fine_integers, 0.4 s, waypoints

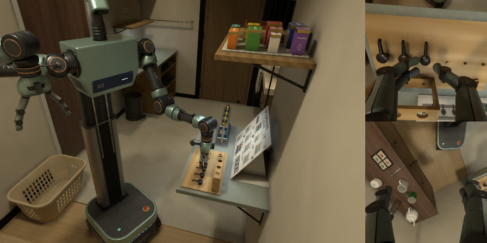R 332 -397 489, 0 0 -100, 0 100 0, 126, tips 0 -75 146, 12 74 147, -12 74 147. L 563 212 67, 0 0 -100, -47 88 0, 25, tips 0 21 145, 12 -21 147, -12 -20 146. Base. Camera 1116 -590 882, -58 64 -51, 73 68 3
33189,-39746,48945,-1,-31392,-34,12610,0,-7489,14559,1151,7364,14674,-1151,7364,14674,56265,21214,6676,7570,-30465,-13,2468,0,2143,14507,1152,-2054,14673,-1151,-2016,14643,0,0,0

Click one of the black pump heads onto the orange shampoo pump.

33158,-39661,48987,2,-31411,-3,12610,0,-7487,14560,1151,7361,14675,-1151,7360,14675,56244,21235,6018,7443,-30523,-38,2595,0,2298,14510,1151,-2064,14668,-1152,-2171,14641,71,-58,-2
